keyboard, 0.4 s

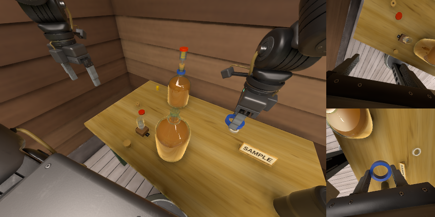R 237 275 229, 0 100 0, 60 0 80, 52. L -302 212 378, 0 100 0, 93 0 -37, 110. Base. Camera 1328, 0 70 72, 100 0 0

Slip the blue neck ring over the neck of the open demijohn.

R> a89 r15 w19 x10
